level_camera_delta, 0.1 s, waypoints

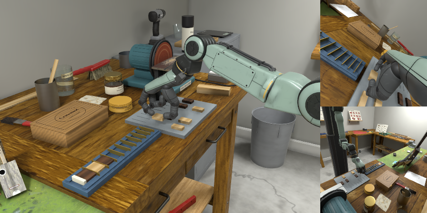R -11 425 863, 0 100 0, -86 0 51, 18, tips 22 31 129, 23 82 130, 8 53 78, -13 50 70. Base. Camera 463, -1 41 91, 100 2 0

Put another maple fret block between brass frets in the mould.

R443489411500500500485t500509497i501491497m500500499r500501498 B500500500
